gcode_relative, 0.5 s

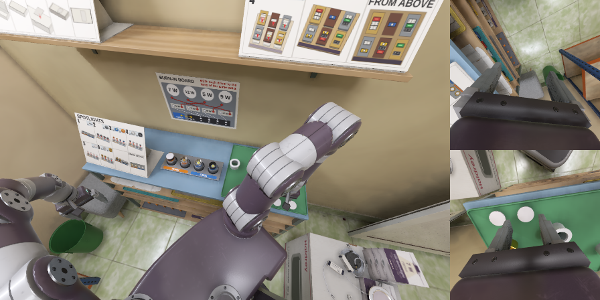R 21 -434 70, 0 1 -100, 80 60 0, 55. L 536 228 130, 0 0 -100, 0 100 0, 94. Base. Head -42 53. Camera -4 -51 819, 45 -41 -80, -67 -74 0

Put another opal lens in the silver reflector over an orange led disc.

T1 G91 G1 X1.7 Y0.4 Z-11.5
